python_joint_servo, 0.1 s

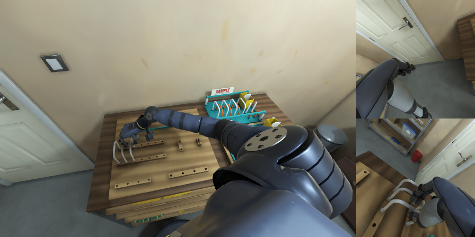R joints 32 34 -44 84 73 -49 -40, 559 -127 123, 8 15 -99, 50 85 17, 18, tips 15 31 124, 23 64 126, 6 64 126, -10 40 66, -22 40 59. L joints 24 62 9 141 67 -107 42, 392 317 430, 0 0 -100, -100 0 0, 96, tips 15 12 123, 21 -106 124, 4 -106 125, -13 -107 122, -28 -104 102. Torso joints 849. Base. Head -41 49. Camera 109 -52 758, 50 -44 -75, -66 -75 0
right.servo_j([0.561, 0.599, -0.775, 1.466, 1.282, -0.853, -0.693])
right.gripper.move(0.018)
right.move_thumb(0.015, 0.031, 0.124)
right.move_index(0.023, 0.064, 0.126)
right.move_middle(0.006, 0.064, 0.126)
right.move_ring(-0.010, 0.040, 0.066)
right.move_little(-0.022, 0.040, 0.059)
left.servo_j([0.412, 1.074, 0.151, 2.454, 1.172, -1.870, 0.726])
left.gripper.move(0.096)
left.move_thumb(0.015, 0.012, 0.123)
left.move_index(0.021, -0.106, 0.124)
left.move_middle(0.004, -0.106, 0.125)
left.move_ring(-0.013, -0.107, 0.122)
left.move_little(-0.028, -0.104, 0.102)
torso.move(0.849)
base.move(0.000, 0.000, 0.000)
head.move(-0.722, 0.850)

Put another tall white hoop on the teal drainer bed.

right.servo_j([0.556, 0.587, -0.778, 1.440, 1.286, -0.842, -0.714])
right.move_thumb(0.015, 0.030, 0.124)
right.move_index(0.023, 0.063, 0.126)
right.move_ring(-0.009, 0.040, 0.065)
right.move_little(-0.021, 0.040, 0.058)
left.servo_j([0.411, 1.074, 0.153, 2.455, 1.172, -1.871, 0.725])
